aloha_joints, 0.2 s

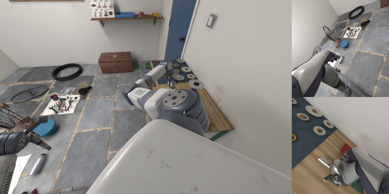R joints 55 19 93 87 -78 -68 38, 191 -744 105, 1 0 -100, -77 -64 -1, 33, tips 15 14 124, 15 81 125, 6 43 68, -9 40 61, -21 40 54. L joints 47 15 -49 91 17 -87 48, 622 51 143, 0 0 -100, -100 0 0, 96, tips 15 12 123, 21 -106 124, 4 -106 125, -13 -107 122, -28 -104 102. Torso joints 773. Base. Head -61 49. Camera 87 -68 662, 32 -58 -75, -88 -48 0
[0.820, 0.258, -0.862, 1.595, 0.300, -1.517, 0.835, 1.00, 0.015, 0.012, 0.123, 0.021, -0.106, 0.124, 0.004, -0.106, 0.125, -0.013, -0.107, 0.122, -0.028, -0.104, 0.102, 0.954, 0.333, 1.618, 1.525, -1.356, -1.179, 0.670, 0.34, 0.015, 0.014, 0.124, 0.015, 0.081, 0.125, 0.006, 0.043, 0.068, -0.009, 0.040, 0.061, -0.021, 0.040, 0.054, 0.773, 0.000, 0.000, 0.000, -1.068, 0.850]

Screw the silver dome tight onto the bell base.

[0.821, 0.257, -0.862, 1.594, 0.300, -1.518, 0.835, 1.00, 0.015, 0.012, 0.123, 0.021, -0.106, 0.124, 0.004, -0.106, 0.125, -0.013, -0.107, 0.122, -0.028, -0.104, 0.102, 0.994, 0.456, 1.602, 1.260, -1.623, -1.425, 1.275, 0.18, 0.017, 0.024, 0.123, 0.016, 0.069, 0.124, 0.006, 0.043, 0.066, -0.010, 0.040, 0.058, -0.021, 0.040, 0.053, 0.773, 0.000, 0.000, 0.000, -1.067, 0.850]
